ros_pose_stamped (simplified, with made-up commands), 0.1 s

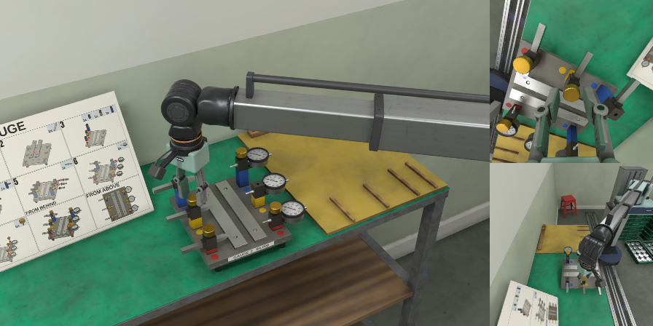R 796 -559 136, 0 0 -100, 49 -87 0, 36. Base. Camera 1103 341 926, -35 -72 -60, -89 45 -3
pose: {position: {x: 0.7956, y: -0.5591, z: 0.1363}, orientation: {x: -0.968, y: -0.252, z: 0.000, w: 0.001}}
gripper: {position: 0.0356}
base: {forward: 0.0000, left: 0.0000, turn_left: 0.000}

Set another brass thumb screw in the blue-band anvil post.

pose: {position: {x: 0.7690, y: -0.5742, z: 0.1843}, orientation: {x: -0.960, y: -0.281, z: 0.002, w: -0.007}}
base: {forward: 0.0001, left: 0.0000, turn_left: 0.000}
